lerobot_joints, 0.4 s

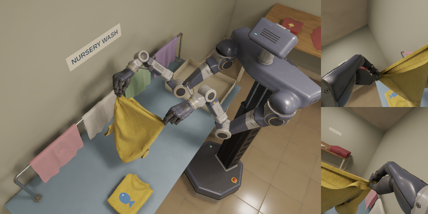R joints 9 60 21 72 39 -80 -36, 691 -257 1303, 49 40 -77, 75 26 61, 0, tips 15 37 125, 23 48 125, 6 48 126, -10 43 56, -22 42 51. L joints -43 44 3 105 -48 -82 33, 551 -1 1304, 63 -2 -78, -75 -25 -61, 0, tips 15 -41 125, 24 -48 125, 8 -51 126, -10 -43 56, -22 -42 51. Torso joints 738. Base. Camera 869 534 2218, -29 -54 -79, -90 44 3
{"right_j1.pos": 9.0, "right_j2.pos": 60.5, "right_j3.pos": 21.5, "right_j4.pos": 71.5, "right_j5.pos": 38.6, "right_j6.pos": -79.8, "right_j7.pos": -36.1, "right_grip.pos": 0, "right_thumb_x.pos": 15.0, "right_thumb_y.pos": 36.8, "right_thumb_z.pos": 124.7, "right_index_x.pos": 23.2, "right_index_y.pos": 47.8, "right_index_z.pos": 124.8, "right_middle_x.pos": 5.5, "right_middle_y.pos": 48.5, "right_middle_z.pos": 126.0, "right_ring_x.pos": -10.0, "right_ring_y.pos": 42.9, "right_ring_z.pos": 55.9, "right_little_x.pos": -21.7, "right_little_y.pos": 41.5, "right_little_z.pos": 51.0, "left_j1.pos": -43.0, "left_j2.pos": 43.7, "left_j3.pos": 2.7, "left_j4.pos": 104.7, "left_j5.pos": -48.2, "left_j6.pos": -82.1, "left_j7.pos": 32.9, "left_grip.pos": 0, "left_thumb_x.pos": 15.3, "left_thumb_y.pos": -40.5, "left_thumb_z.pos": 125.3, "left_index_x.pos": 24.1, "left_index_y.pos": -47.5, "left_index_z.pos": 124.8, "left_middle_x.pos": 8.4, "left_middle_y.pos": -50.9, "left_middle_z.pos": 126.3, "left_ring_x.pos": -10.1, "left_ring_y.pos": -43.2, "left_ring_z.pos": 55.9, "left_little_x.pos": -21.8, "left_little_y.pos": -41.8, "left_little_z.pos": 51.0, "t1.pos": 738.4, "forward.pos": 0.0, "left.pos": 0.0, "turn_left.pos": 0.0}

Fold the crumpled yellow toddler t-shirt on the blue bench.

{"right_j1.pos": 9.0, "right_j2.pos": 60.5, "right_j3.pos": 21.5, "right_j4.pos": 71.6, "right_j5.pos": 38.6, "right_j6.pos": -79.9, "right_j7.pos": -36.1, "right_grip.pos": 0, "right_thumb_x.pos": 17.0, "right_thumb_y.pos": 56.8, "right_thumb_z.pos": 117.1, "right_index_x.pos": 20.5, "right_index_y.pos": 39.2, "right_index_z.pos": 121.1, "right_middle_x.pos": 5.2, "right_middle_y.pos": 38.1, "right_middle_z.pos": 120.0, "right_ring_x.pos": -10.3, "right_ring_y.pos": 42.5, "right_ring_z.pos": 56.2, "right_little_x.pos": -21.3, "right_little_y.pos": 41.5, "right_little_z.pos": 51.0, "left_j1.pos": -43.0, "left_j2.pos": 43.7, "left_j3.pos": 2.7, "left_j4.pos": 104.8, "left_j5.pos": -48.2, "left_j6.pos": -82.3, "left_j7.pos": 32.8, "left_grip.pos": 0, "left_thumb_x.pos": 17.1, "left_thumb_y.pos": -61.8, "left_thumb_z.pos": 116.7, "left_index_x.pos": 20.7, "left_index_y.pos": -38.9, "left_index_z.pos": 121.3, "left_middle_x.pos": 5.6, "left_middle_y.pos": -40.3, "left_middle_z.pos": 120.5, "left_ring_x.pos": -10.3, "left_ring_y.pos": -43.4, "left_ring_z.pos": 55.7, "left_little_x.pos": -21.4, "left_little_y.pos": -41.7, "left_little_z.pos": 51.0, "t1.pos": 738.4, "forward.pos": 0.4, "left.pos": 0.1, "turn_left.pos": 0.0}
